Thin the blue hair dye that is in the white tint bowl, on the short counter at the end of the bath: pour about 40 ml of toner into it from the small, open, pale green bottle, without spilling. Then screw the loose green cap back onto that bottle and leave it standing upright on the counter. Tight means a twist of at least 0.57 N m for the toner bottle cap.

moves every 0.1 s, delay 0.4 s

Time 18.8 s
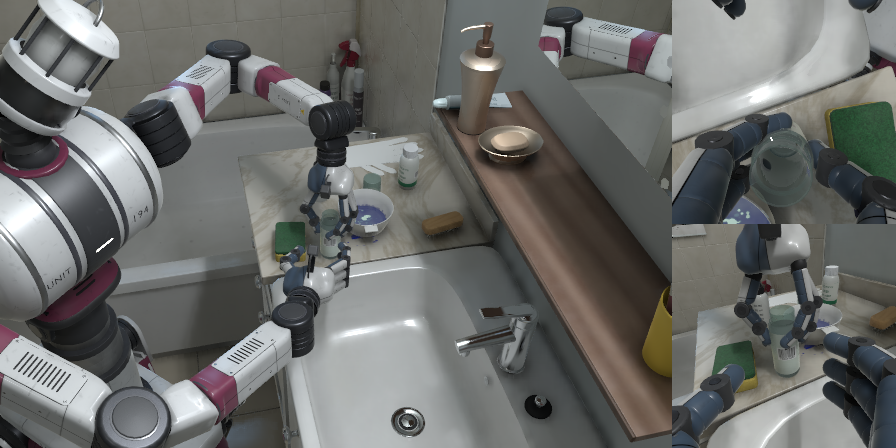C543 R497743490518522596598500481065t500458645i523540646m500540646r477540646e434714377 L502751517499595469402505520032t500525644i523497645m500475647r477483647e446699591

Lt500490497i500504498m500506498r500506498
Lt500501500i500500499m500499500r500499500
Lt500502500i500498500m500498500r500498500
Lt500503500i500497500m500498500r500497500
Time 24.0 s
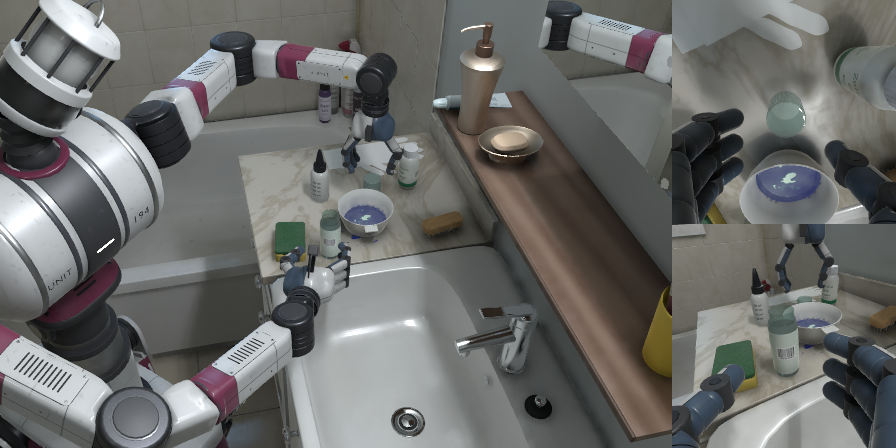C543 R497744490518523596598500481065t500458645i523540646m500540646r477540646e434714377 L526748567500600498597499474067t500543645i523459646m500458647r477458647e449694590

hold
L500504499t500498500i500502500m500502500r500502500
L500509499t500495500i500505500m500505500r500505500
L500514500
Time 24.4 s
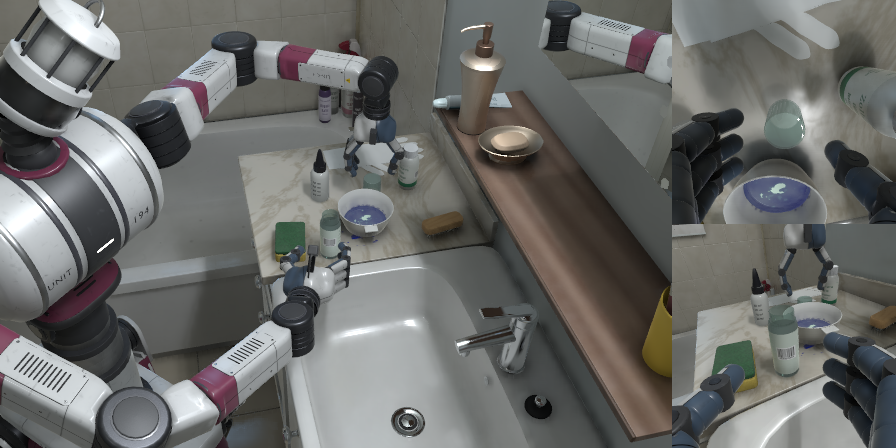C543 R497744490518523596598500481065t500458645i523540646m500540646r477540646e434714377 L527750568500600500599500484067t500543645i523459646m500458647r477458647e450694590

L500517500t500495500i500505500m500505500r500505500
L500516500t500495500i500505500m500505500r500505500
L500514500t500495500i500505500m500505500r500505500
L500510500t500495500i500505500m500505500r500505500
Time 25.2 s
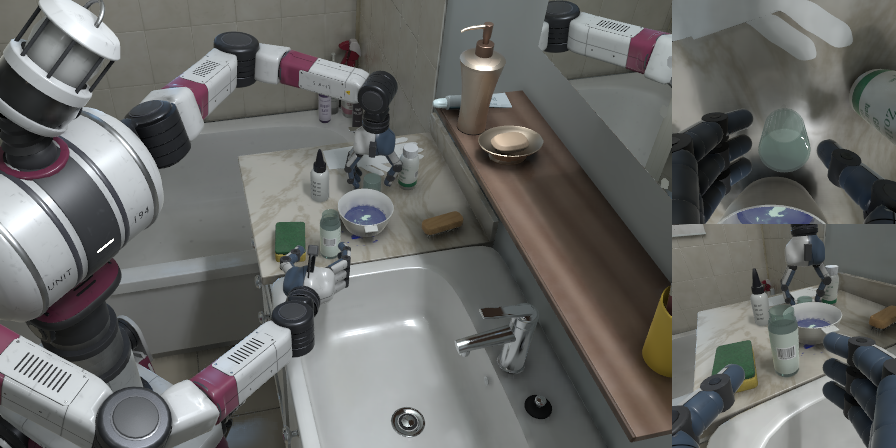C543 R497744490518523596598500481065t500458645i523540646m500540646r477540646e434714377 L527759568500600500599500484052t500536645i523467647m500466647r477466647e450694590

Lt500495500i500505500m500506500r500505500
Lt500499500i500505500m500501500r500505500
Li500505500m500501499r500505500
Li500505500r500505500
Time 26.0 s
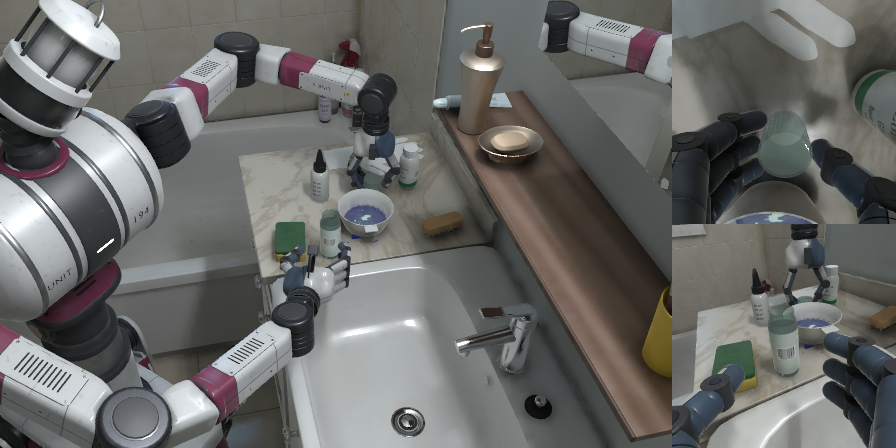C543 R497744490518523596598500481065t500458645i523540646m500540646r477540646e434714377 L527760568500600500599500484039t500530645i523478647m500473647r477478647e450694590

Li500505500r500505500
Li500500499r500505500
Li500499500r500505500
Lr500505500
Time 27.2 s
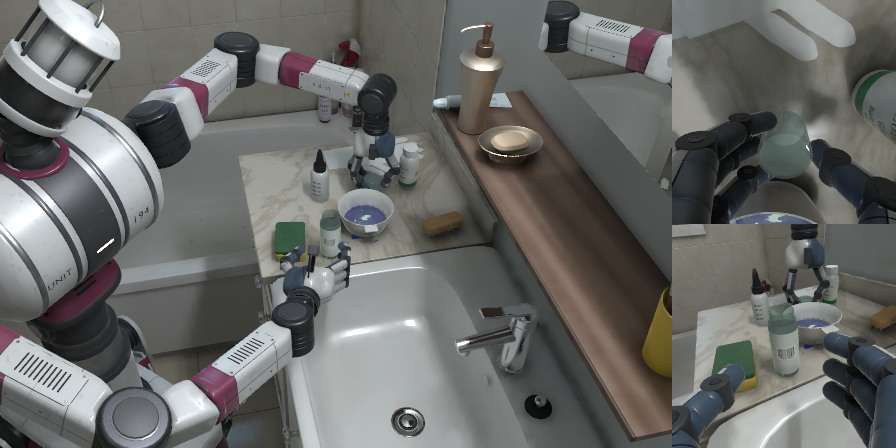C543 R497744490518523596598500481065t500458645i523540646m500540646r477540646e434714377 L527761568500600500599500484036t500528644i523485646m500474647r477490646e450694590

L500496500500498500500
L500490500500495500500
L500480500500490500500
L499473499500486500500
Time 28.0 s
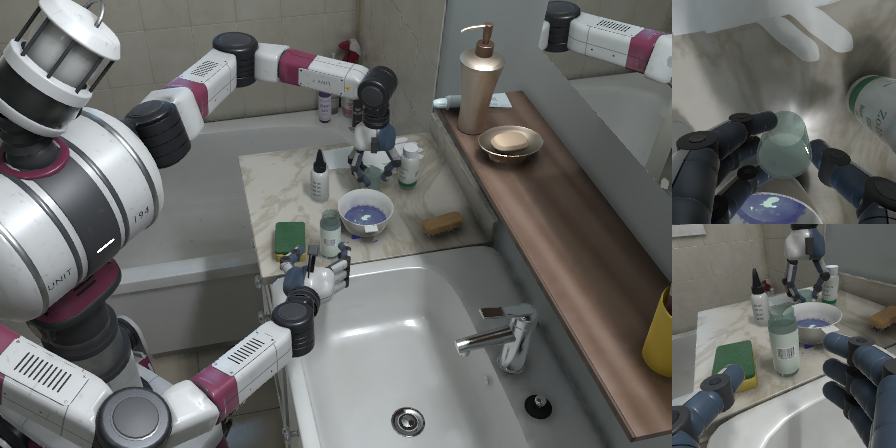C543 R497744490518523596598500481065t500458645i523540646m500540646r477540646e434714377 L527754568500600500600500495035t500528644i523486646m500474647r477490646e450694590

L492486482500481500500r500517492
L491489480500481500500i500517493
L489491478500481501500e501496500
L488493476500481501500
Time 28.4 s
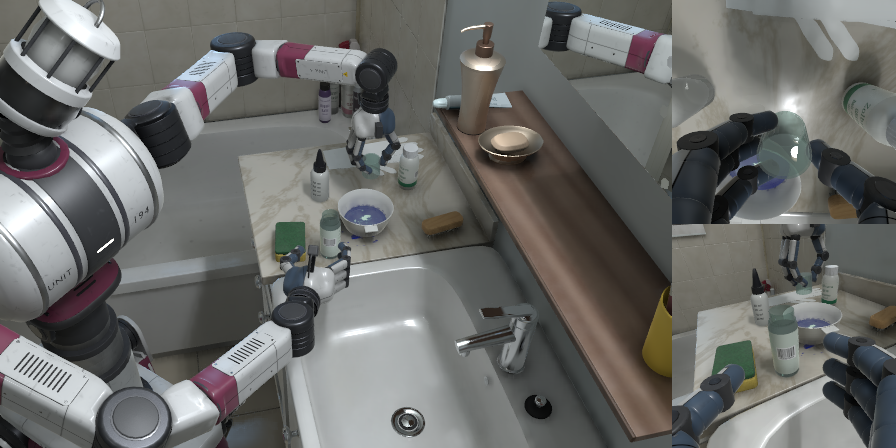C543 R497744490518523596598500481065t500458645i523540646m500540646r477540646e434714377 L525743565500600500597500523035t500527644i523486646m500475646r477490646e450694590

L488494476500480500500
L489493476500480500500
L489493476500481501500
L489493476499481501500
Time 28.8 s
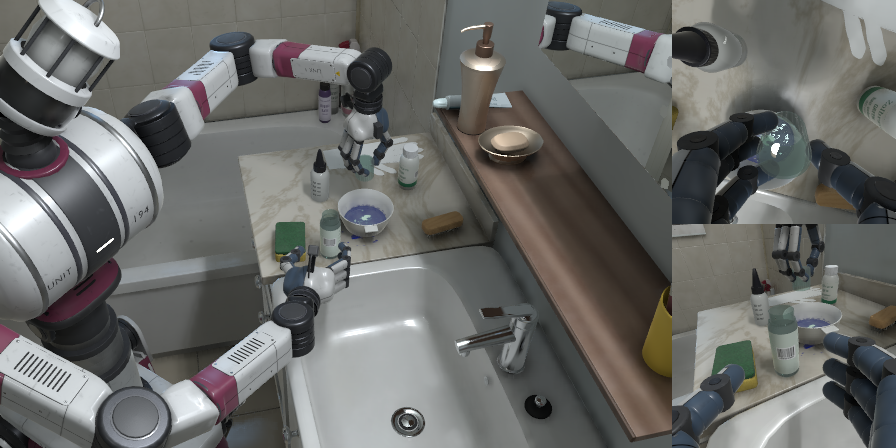C543 R497743490518523596598500481065t500458645i523540646m500540646r477540646e434714377 L521738556500600500587500549035t500527644i523486646m500475646r477490646e450694590

L488493476499481500500
L488493476500481500500
L489493476500480501500
L489493476499480501500
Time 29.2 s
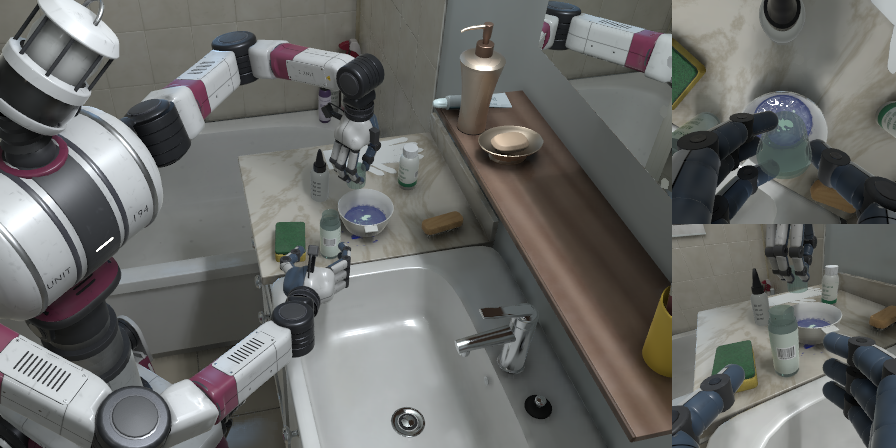C543 R497744490518523596598500481065t500458645i523540646m500540646r477540646e434714377 L516736545500600501569499572035t500527644i523486646m500475646r477490646e451693590

L489493476499481500500
L488493477500481500500
L488494476500481500500
L489495477499481501500
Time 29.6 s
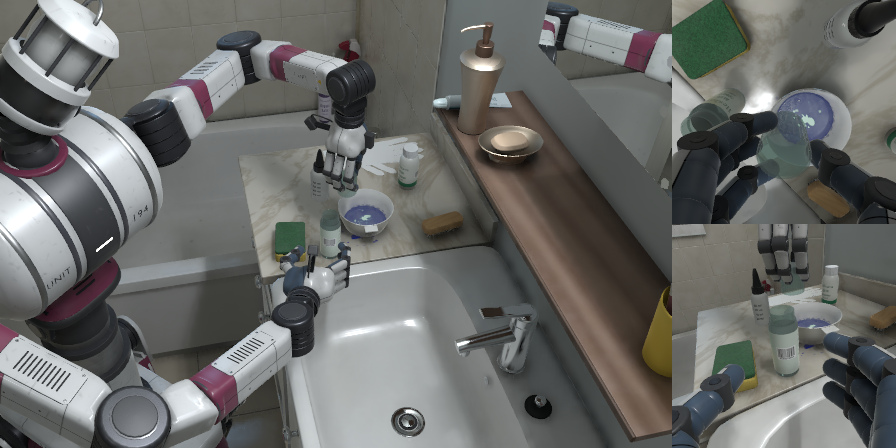C543 R497744490518523596598500481065t500458645i523540646m500540646r477540646e434714377 L511733535500600501546500589035t500527644i523486646m500475646r477490646e454693589

L489496478499482501500
L490498481500484500500
L494503487500489500500
L497507493
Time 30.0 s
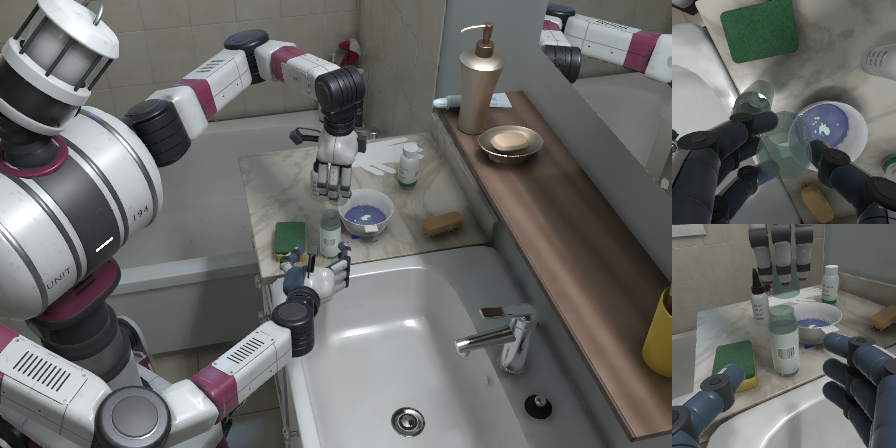C543 R497744490518523596598500481065t500458645i523540646m500540646r477540646e434714377 L505730525500600501519499598035t500527644i523486646m500475646r477490646e459691587

L499506498499498501500t500470487i500516493m500520493r500516492
Lt500475491i500513495m500517495r500513495
Lt500477492i500512495m500516495r500512495
hold
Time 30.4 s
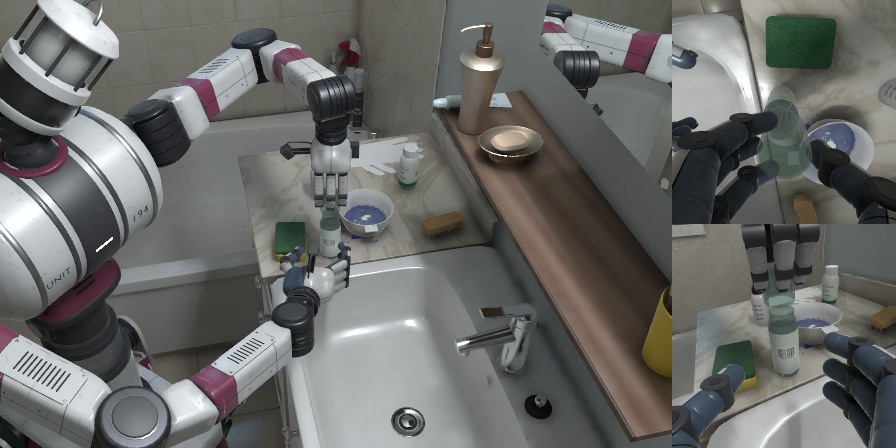C543 R497744490518523596598500481065t500458645i523540646m500540646r477540646e434714377 L502730518500600501499499600035t500527644i523486646m500475646r477490646e463689585

hold
L501501499
L502502498
L502503498
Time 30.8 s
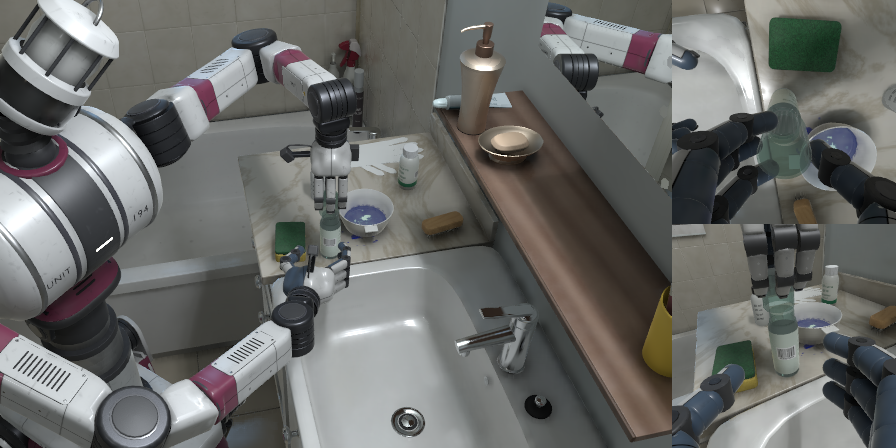C543 R497744490518523596598500481065t500458645i523540646m500540646r477540646e434714377 L502731518499600500498500600035t500527644i523486646m500475646r477490646e463689585

L501505499
L500506500
L500505500
L500505500
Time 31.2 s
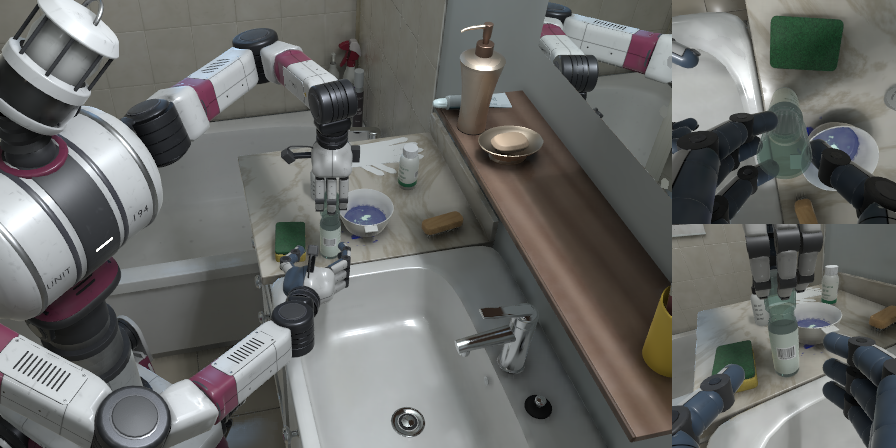C543 R497744490518523596598500481065t500458645i523540646m500540646r477540646e434714377 L503732517499600500498500600035t500528644i523486646m500475646r477490646e463689585

L500506500
L500506500
L500500500t500474490i500513495m500517494r500513494
Lt500471489i500514495m500518494r500514494
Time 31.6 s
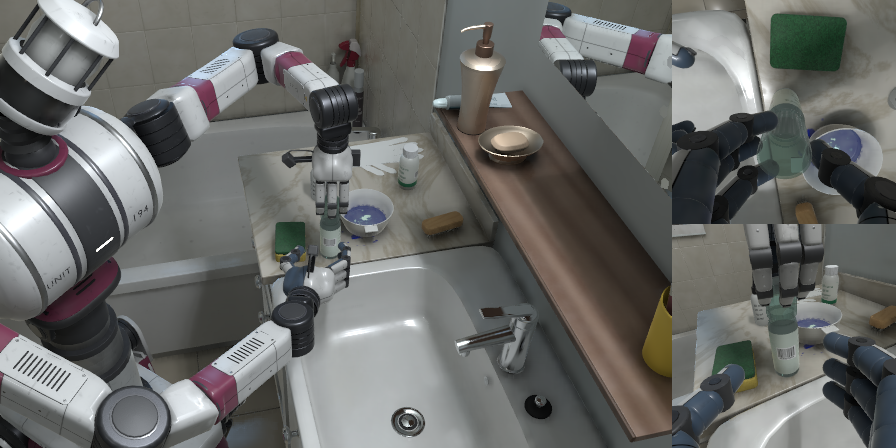C543 R497744490518523596598500481065t500458645i523540646m500540646r477540646e434714377 L503734517499600500498500600035t500528644i523486646m500475646r477490646e463689585

hold
hold
Li500514494
hold
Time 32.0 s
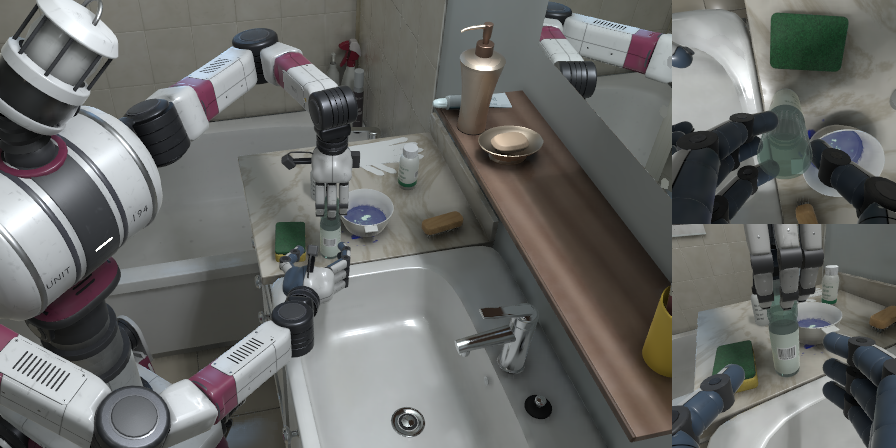C543 R497744490518523596598500481065t500458645i523540646m500540646r477540646e434714377 L503735517500600500498500600035t500528644i523486646m500475646r477490646e463689585

Lt500469487i500516493m500520493r500516493
L500502500500504499500t500472489i500514494m500518494r500514494
L500504500500510499500t500477492i500511496m500516495r500512495
L499504501500521500500t500474490i500513495m500517494r500513494
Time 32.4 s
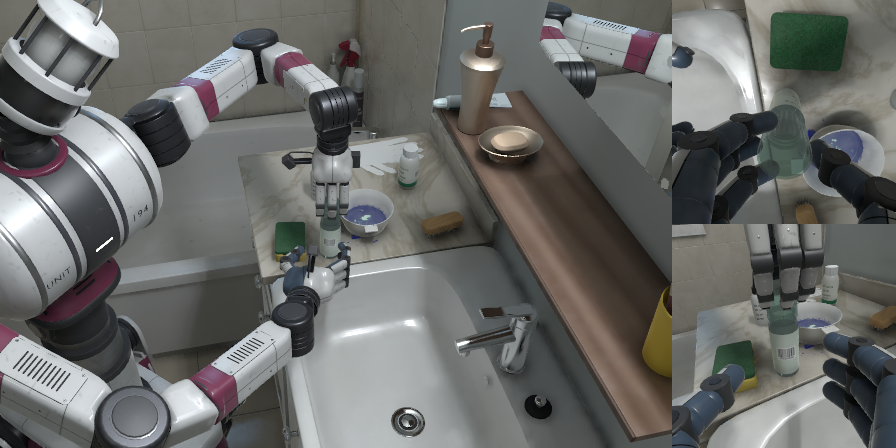C543 R497744490518523596598500481065t500458645i523540646m500540646r477540646e434714377 L503735517499600500498500600035t500527644i523486646m500475646r477490646e463689585

L500504500500531501500t500470488i500514494m500519494r500515494
L500504500500541500500t500467486i500516493m500521493r500516493
L500503500500549500500
L500503500500553500500
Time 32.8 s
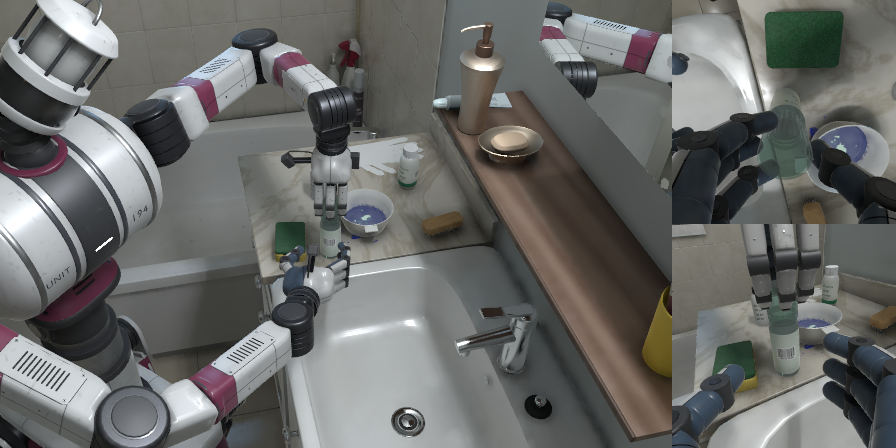C543 R497743490518523596598500481065t500458645i523540646m500540646r477540646e434714377 L503735517500600500509500600035t500528644i523486646m500475646r477490646e463689585

L501503500500554500500
L500503500500554500500
L500503501500554500500
L500503501500554500500
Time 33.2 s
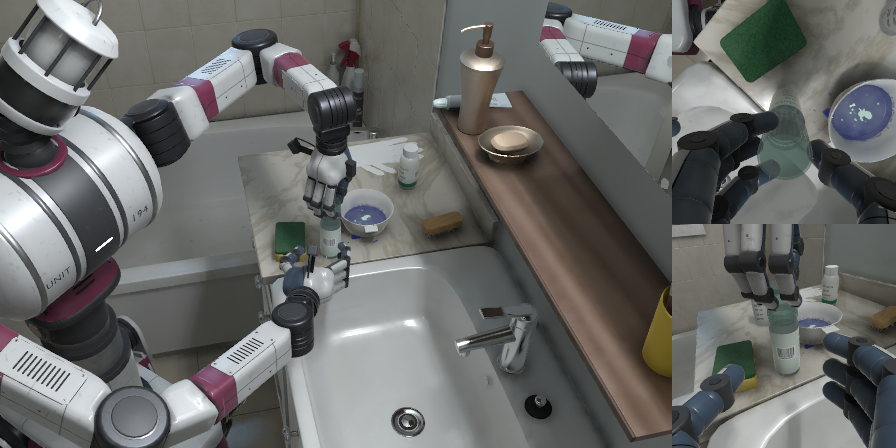C543 R497744490518523596598500481065t500458645i523540646m500540646r477540646e434714377 L502735517500600500565500576035t500528644i523487646m500475646r477491646e463690585

L500503500500554500500
L500503500500554500500
L501503500500554500500
L501502500500553500500
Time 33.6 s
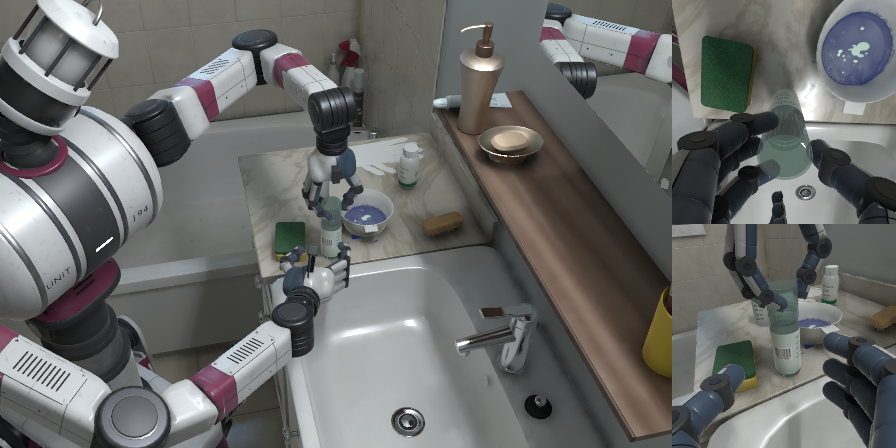C543 R497743490518523596598500481065t500458645i523540646m500540646r477540646e434714377 L502735517500600500600500507035t500528644i523487646m500475646r477491646e463690585

L500502500500553499500
L500502500500554499500
L500502501500554500500
L501502500500554500500e500497502
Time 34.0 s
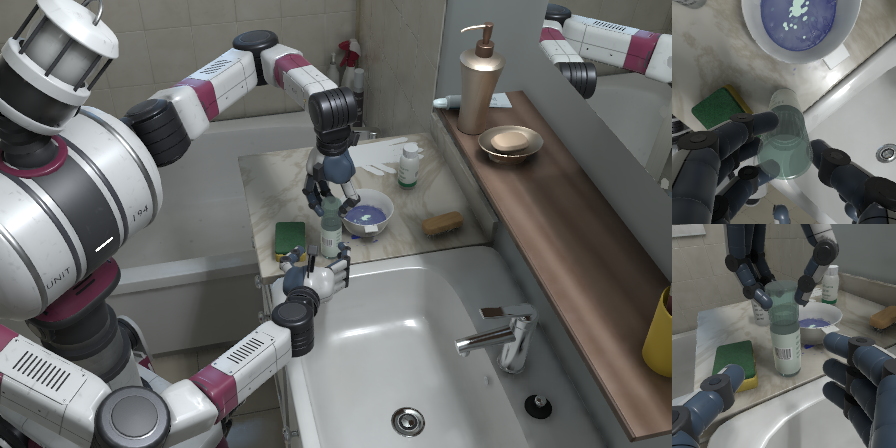C543 R497743490518523596598500481065t500458645i523540646m500540646r477540646e434714377 L502735517499600500576500435035t500528644i523487646m500475646r477491646e463690585

L501502500499554500500
L500502500499554500500
L500502500500554500500
L500502500500548500500
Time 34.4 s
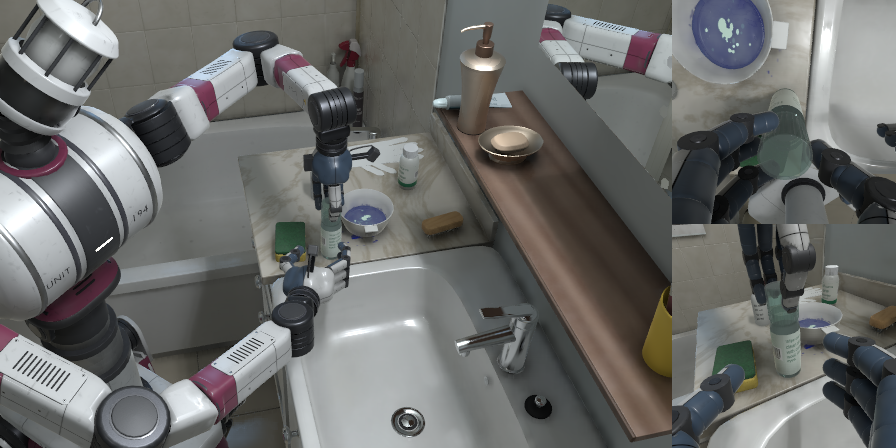C543 R497743490518523596598500481065t500458645i523540646m500540646r477540646e434714377 L502735517500600500508500400035t500528644i523487646m500475646r477491646e463691585

L500502500500540500500
L500502501500530500500
L500502500500521500500
L500502500499511501500
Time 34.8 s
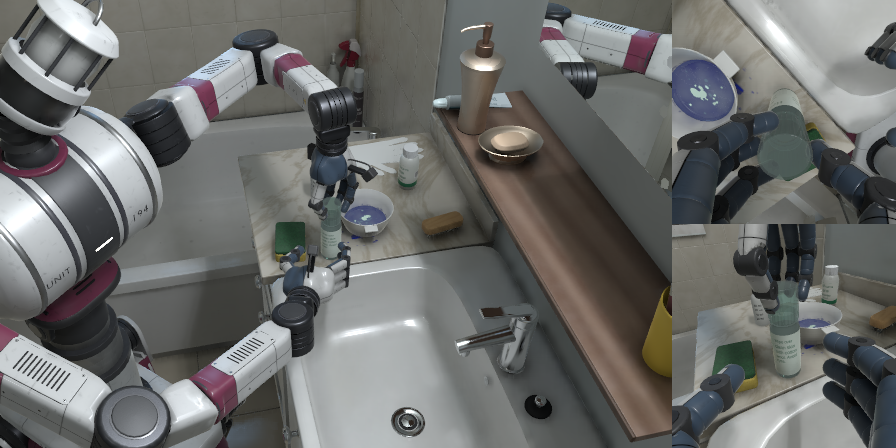C543 R497743490518523596598500481065t500458645i523540646m500540646r477540646e434714377 L503735517500600500435500424035t500528644i523487646m500475646r477491646e463690585

L500502500499505501500
L500502500500501500500
hold
hold
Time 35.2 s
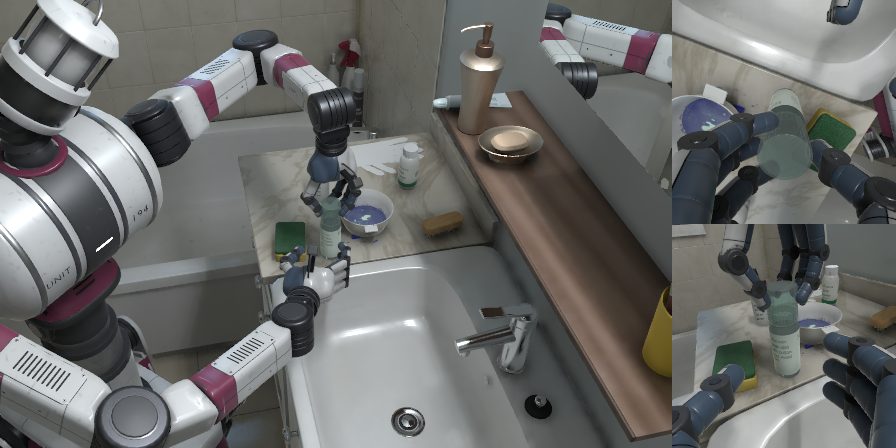C543 R497743490518523596598500481065t500458645i523540646m500540646r477540646e434714377 L502735517500600500411500454035t500528644i523487646m500475646r477491646e463690585

L500504500500504500500
L500505500500510500500
L500505500500520501500
L501505500500530501500
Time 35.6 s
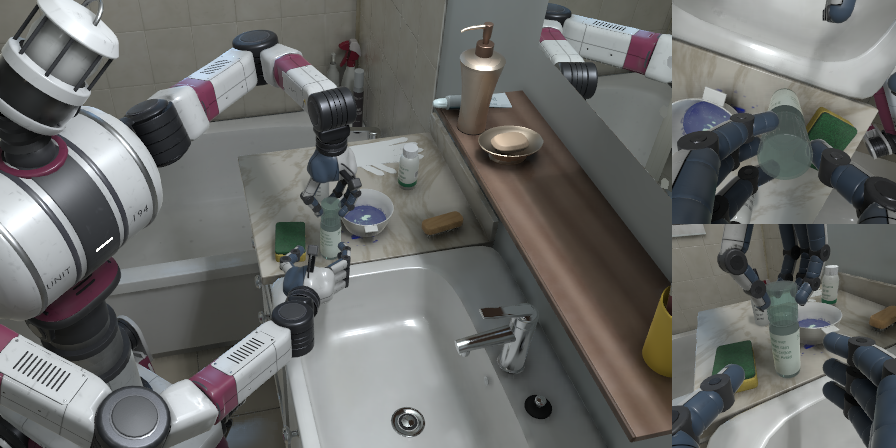C543 R497743490518523596598500481065t500458645i523540646m500540646r477540646e434714377 L502735517500600500411500455035t500528644i523487646m500475646r477491646e463690585

L500505500500541501500
L500505500499549500500
L500505501499552500500
L500505501500550501500
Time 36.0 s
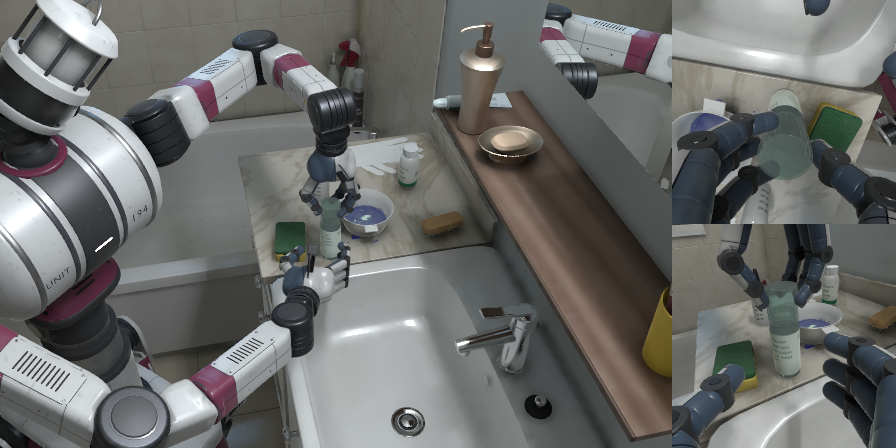C543 R497743490518523596598500481065t500458645i523540646m500540646r477540646e434714377 L502735517500600500403500475035t500528644i523487646m500475646r477491646e463690585

L500505500500539501500
L500505500500527500500
L500505501500514500500
hold
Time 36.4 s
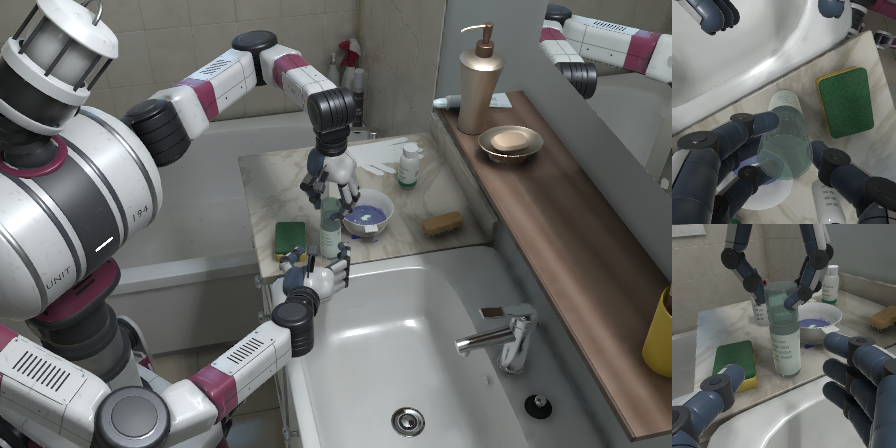C543 R497743490518523596598500481065t500458645i523540646m500540646r477540646e434714377 L503735517501600500410501543035t500528644i523487646m500475646r477491646e463691585

L500504501500501501500
hold
hold
L500498500
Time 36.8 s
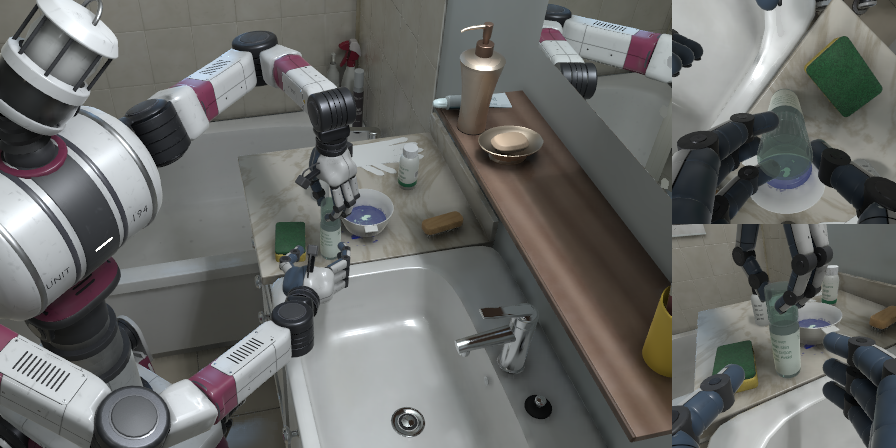C543 R497743490518523596598500481065t500458645i523540646m500540646r477540646e434714377 L503735517501600500428501570035t500528644i523487646m500475646r477491646e463691585

L500491500501499500500
L500487499500493500500t500469487i500514494m500520493r500515493
L499486498500486500500t500475491i500511496m500517495r500512495
L499486497500479500500t500476492i500510497m500516495r500511495
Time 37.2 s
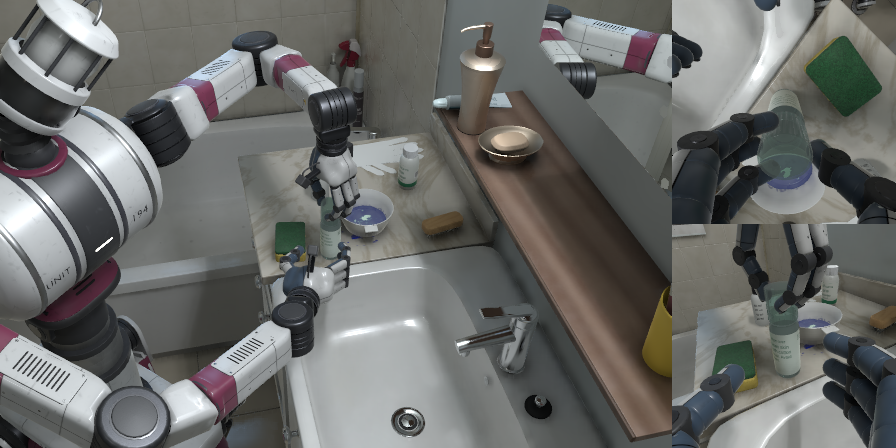C543 R497743490518523596598500481065t500458645i523540646m500540646r477540646e434714377 L503735517500600499429500570035t500528644i523487646m500475646r477491646e463691585

L500486495500474500500t500475491i500511496m500517495r500512495
L499487492501469501500t500471489i500514495m500519494r500514494
L497488488501467500500t500468487i500516494m500520493r500516493
L496491484500466500500t500467485i500516493m500521492r500517492
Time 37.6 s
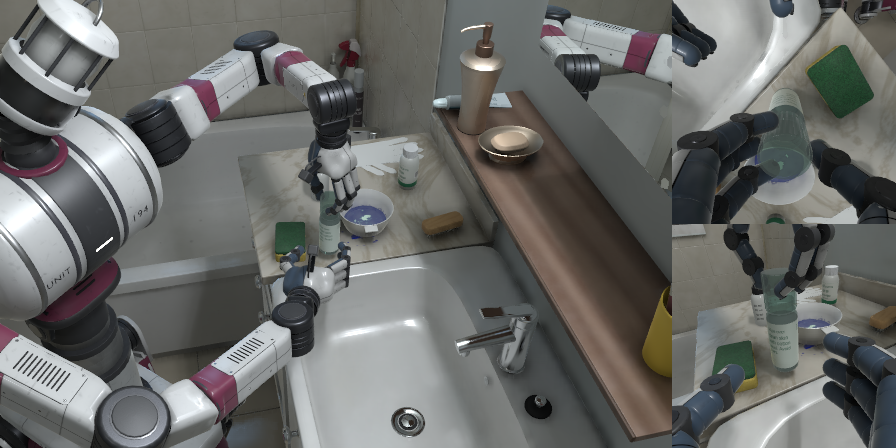C543 R497743490518523596598500481065t500458645i523540646m500540646r477540646e434714377 L502730517501600500419501559035t500528644i523486646m500475646r477490646e464690584

L495495480500465500500
L495497477500465500500
L495498476500465500500
L494499476500465500500
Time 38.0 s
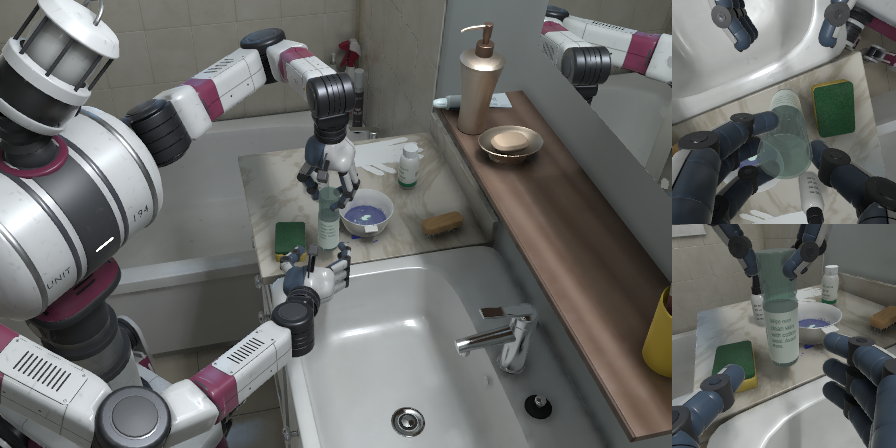C543 R497743490518523596598500481065t500458645i523540646m500540646r477540646e434714377 L502725512500600501402500518035t500528644i523486646m500475646r477490646e468688582

L495500478500466500500
L496500480500468500500
L497500483500471500500
L497500486499476500500
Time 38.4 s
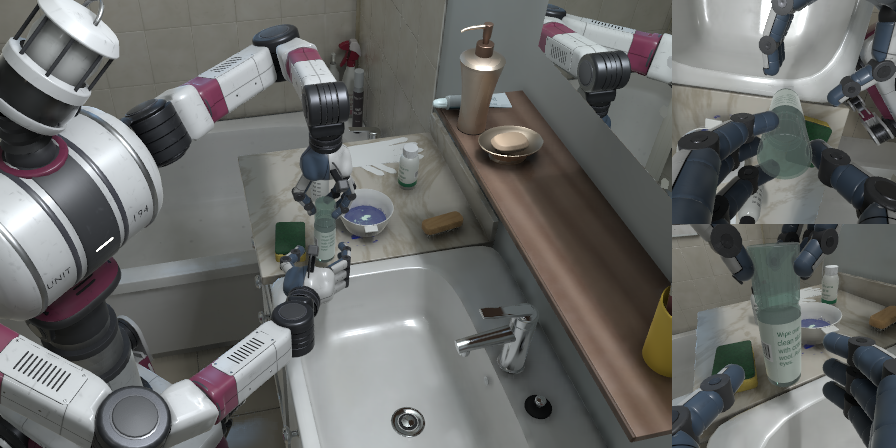C543 R497744490518523596598500481065t500458645i523540646m500540646r477540646e434714377 L499723503500600501406500466034t500527644i523487646m500475646r477491646e475683577

L498500489499482500500
L498500492500488500500
L499500495500492500500e503500496
Le501502498
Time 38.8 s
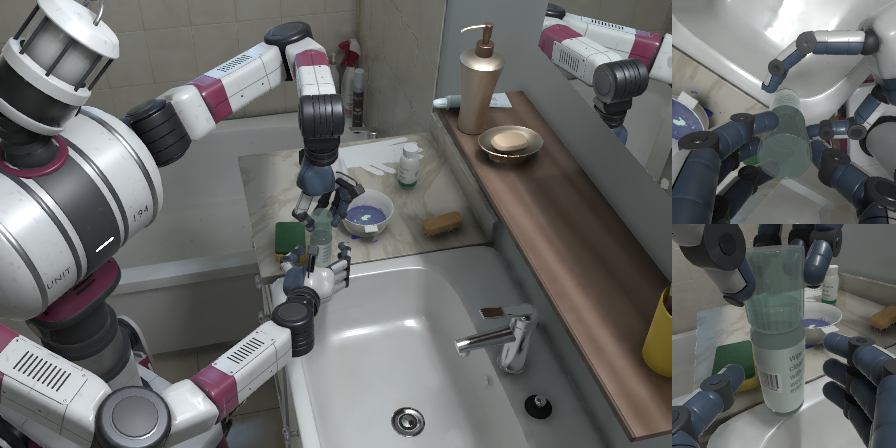C543 R497744490518523596598500481065t500458645i523540646m500540646r477540646e434714377 L498723495500600501430501429034t500527644i523487646m500475646r477491646e482679571

hold
hold
hold
Rt500504500i500496500m500496500r500496500 L502499499
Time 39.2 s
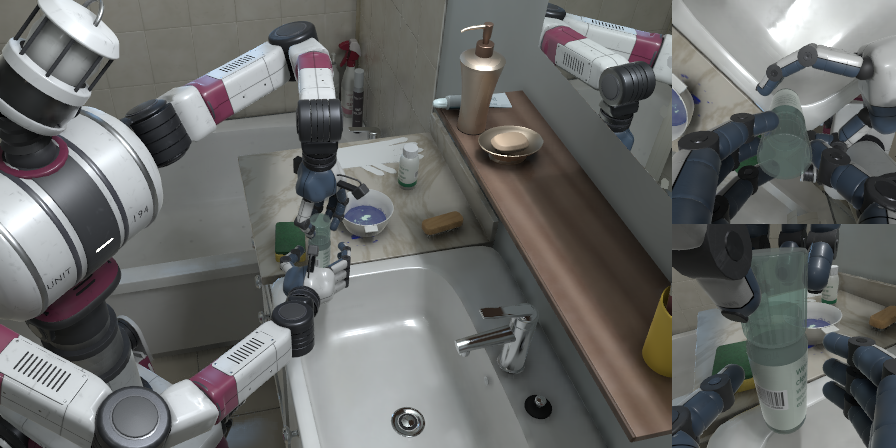C543 R497744490518523596598500481065t500458645i523540646m500540646r477540646e434714377 L497724492500600501443501418034t500527644i523487646m500475646r477491646e485677569

Rt500505500i500495500m500495500r500495500 L502498499
Rt500505500 L501498500
Rt500505500i500495500m500495500r500495500
Rt500505500i500495500m500495500r500495500
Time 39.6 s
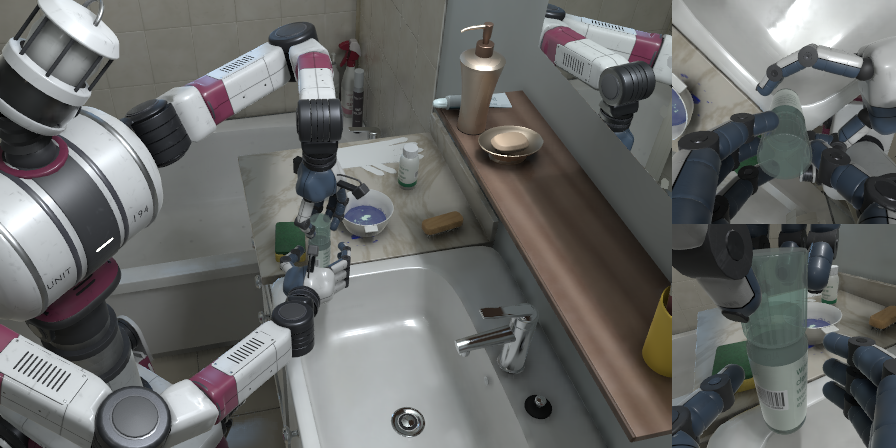C543 R497744490518523596598500481065t500458645i523540646m500540646r477540646e434714377 L497723492500600501443501418034t500527644i523487646m500475646r477491646e485678569

Rt500505500i500495500m500495500r500495500
Rt500505500i500495500m500495500r500495500
Rt500505500i500495500m500495500r500495500
Rt500505500i500495500m500495500r500495500
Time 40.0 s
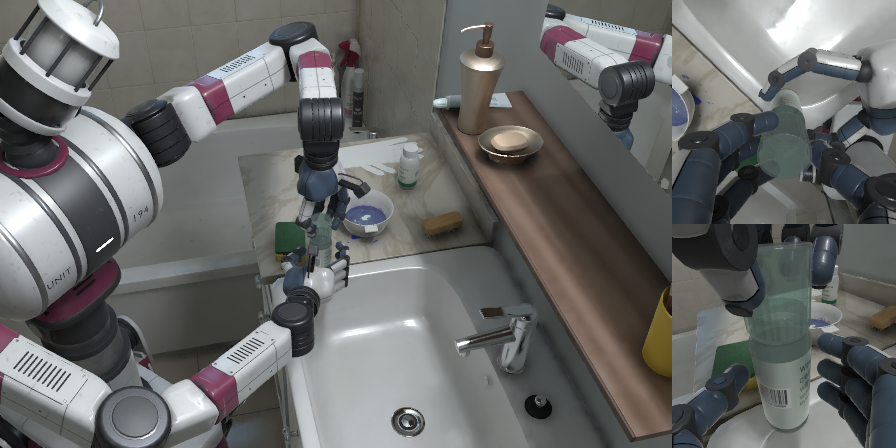C543 R497744490518523596598500481054t500463645i523535646m500535646r477535646e434714377 L497723492500600501443500418034t500527644i523487646m500475646r477491646e485677569

Rt500505500i500495500m500495500r500495500
Rt500505500i500495500m500495500r500495500
Rt500505500i500495500m500495500r500495500
Rt500499500i500495500m500499500r500501500
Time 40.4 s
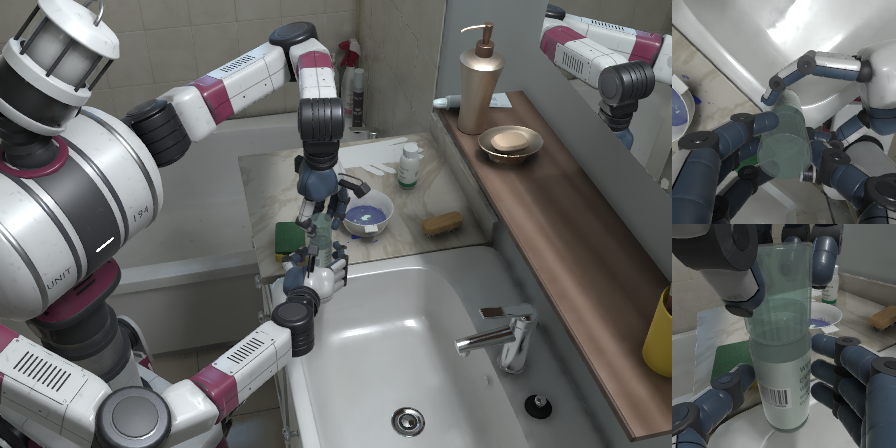C543 R497744490518523596598500481043t500468645i523529646m500529646r477529646e434714377 L497723492500600501443500418034t500527644i523487646m500475646r477491646e485677569

Rt500506498i500498499m500497499r500497499
Rt500520493i500491497m500491497r500490497
Rt500533486i500485495m500484495r500483495
Rt500535484i500482494m500482494r500481494
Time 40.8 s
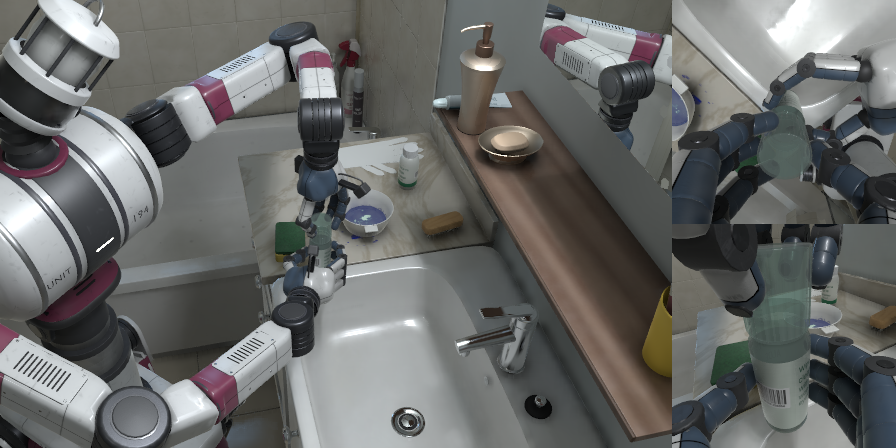C543 R497744490518523596598500481036t500471645i523524647m500525647r477525647e434714377 L497723492500600501443500418034t500527644i523487646m500475646r477491646e485677569

Rm500481494r500481494
Ri500481494r500480494
hold
hold
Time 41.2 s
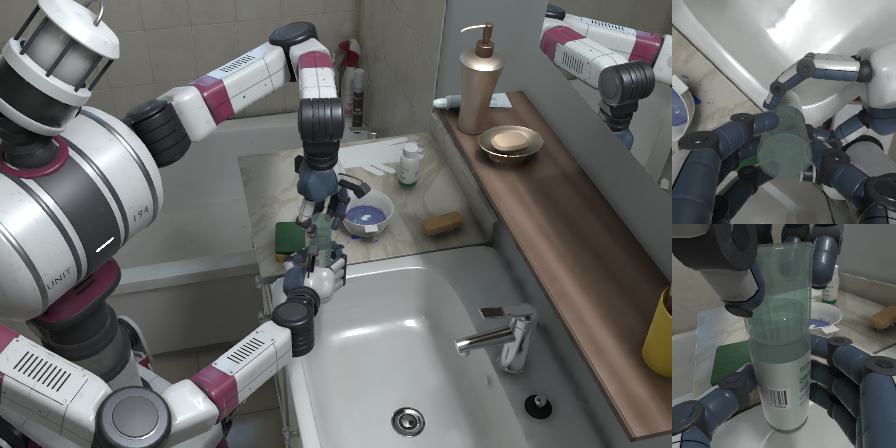C543 R497744490518523596598500481033t500474644i523523646m500524646r477525646e434714377 L497723492500600501443500418034t500527644i523487646m500475646r477491646e485677569

hold
hold
hold
hold
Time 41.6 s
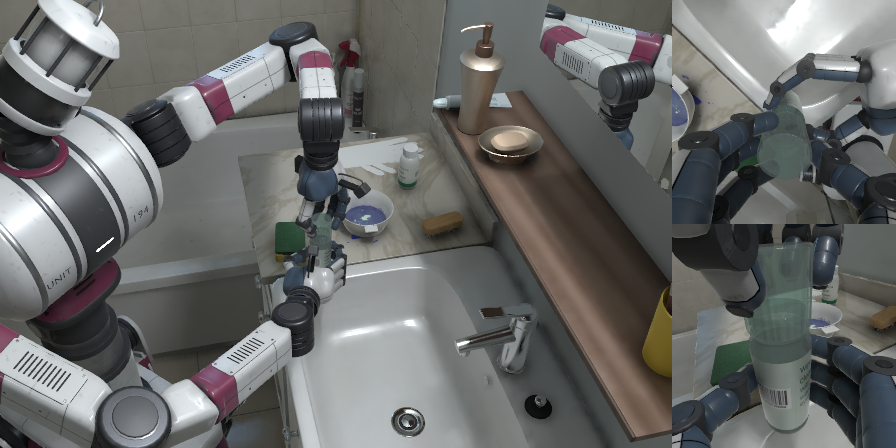C543 R497744490518523596598500481033t500474644i523523646m500524646r477525646e434714377 L497723492500600501443500418034t500527644i523487646m500475646r477491646e485677569

L500500500500505500500
L500500500500513500500
L500500500500524500500
L500500500500533500500
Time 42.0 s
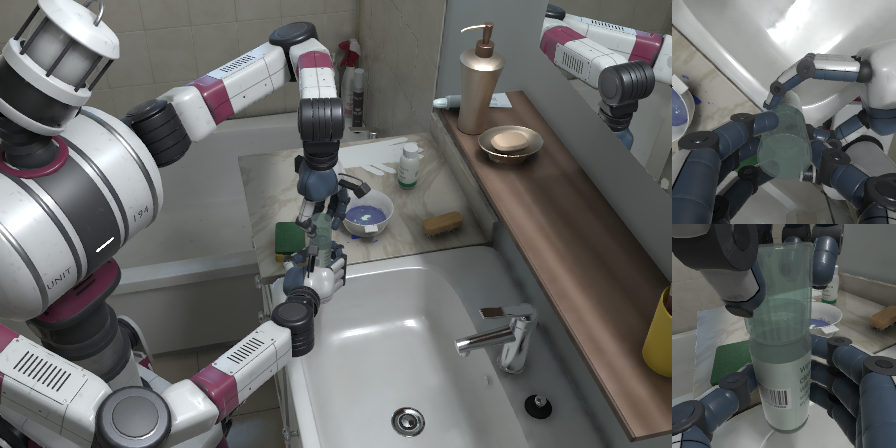C543 R497744490518523596598500481033t500474644i523523646m500524646r477525646e434714377 L497723492500600501443500418034t500527644i523487646m500475646r477491646e485677569

L500500500500539500500
L500500500500540500500
L500500500500534500500
L500500500500527500500
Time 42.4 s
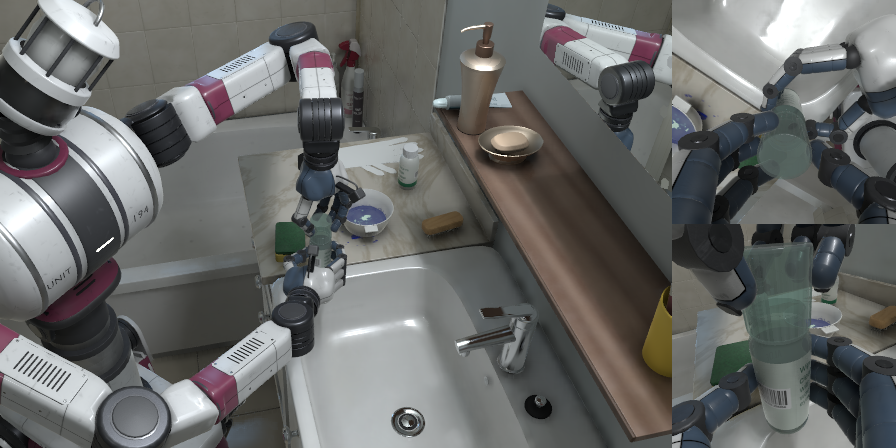C543 R497744490518523596598500481033t500474644i523523646m500524646r477525646e434714377 L498723492500600501424500435034t500527644i523487646m500475646r477491646e485677569

L500500500500520501500
L500500500500516501500
L500500500500514500500
L500499500500514500500
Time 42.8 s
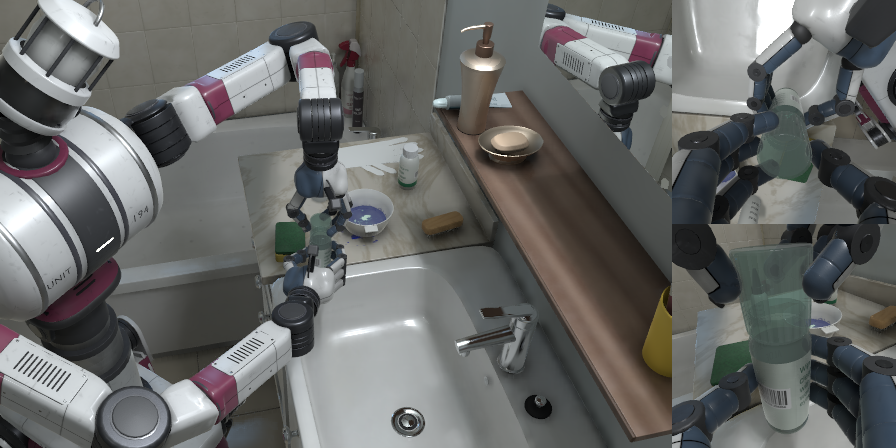C543 R497744490518523596598500481033t500474644i523523646m500524646r477525646e434714377 L498723491500600501402501482034t500527644i523487646m500475646r477491646e485677569

L499499500500514500500
L500500500500514500500
L500500500500514500500
L500500500500514501500
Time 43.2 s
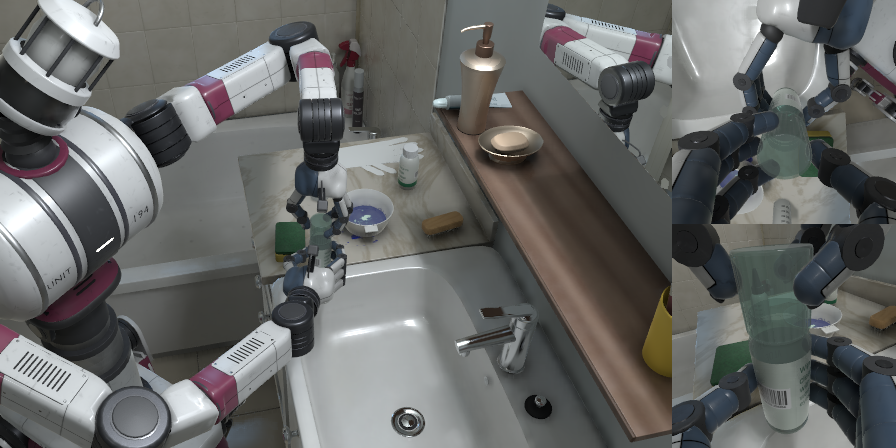C543 R497744490518523596598500481033t500474644i523523646m500524646r477525646e434714377 L498723491500600501400500507034t500527644i523487646m500475646r477491646e485677569

L499499500501515501500
L500499500501515500500
L500500500500511500500
L500500501500507500500t500468486i500518492m500522492r500514493
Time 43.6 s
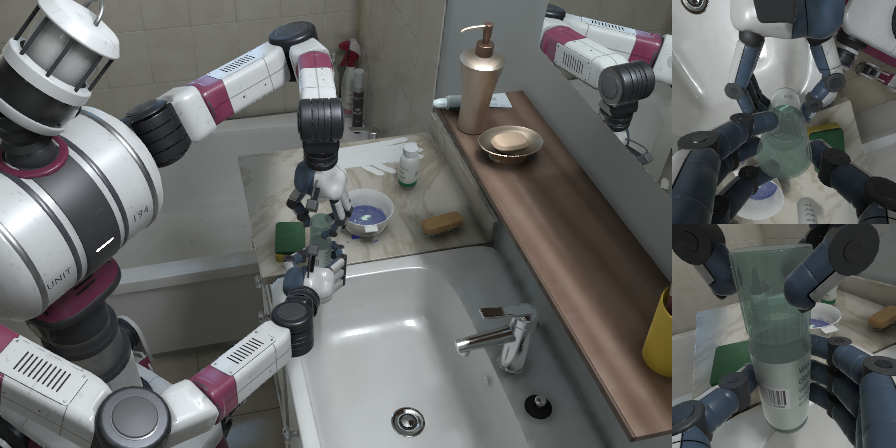C543 R497744490519523596598500481033t500474644i523523646m500524646r477524646e434714377 L498723491500600500404500527035t500527644i523486646m500475646r477491646e485677569

L499500501500506500500
L500499500500506500500
Ri500483495m500483495r500483495 L500499500500507500500
L500499500500507500500
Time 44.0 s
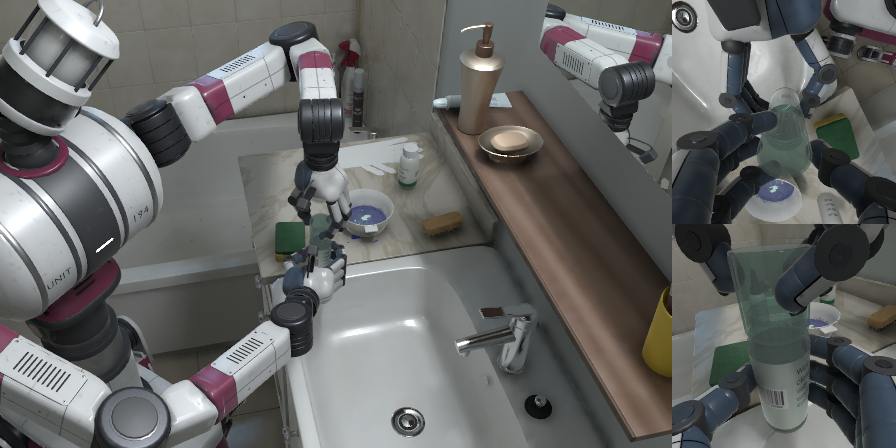C543 R497744490519523595598500480033t500473644i523523646m500523646r477523646e434714376 L498723491500600501409500542035t500527644i523486646m500475646r477492646e485677569

L500500500500506500500
L500500500501506501500
L500499500501506501500r500512494
L500499500500507500500
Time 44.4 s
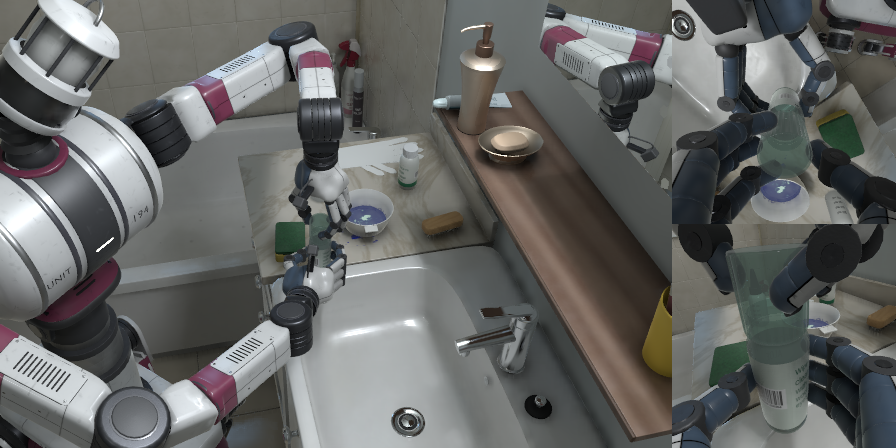C543 R497743490520523595598500480033t500473645i523522646m500523645r477523646e434714376 L498723492500600500413500549035t500527644i523485646m500475646r477493645e485677569

L499499500500507500500
L499500501500507500500
L500500500500506500500
L500499500501506500500
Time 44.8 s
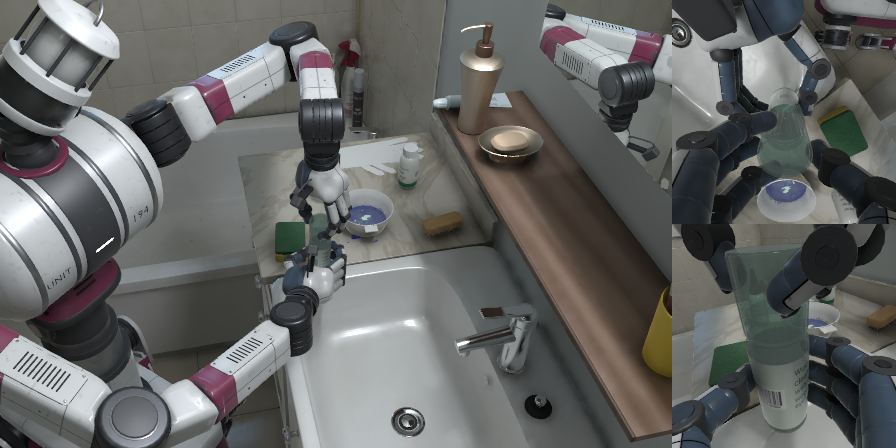C543 R497743490520523595598500480032t500472645i523522646m500523645r477523645e434714376 L498723491500600501416499554035t500527644i523485646m500475646r477493645e485677568

L500499501501507500500
L500500501500507500500i500520492m500523492r500510495
L500500501500507500500
L500499500500507500500
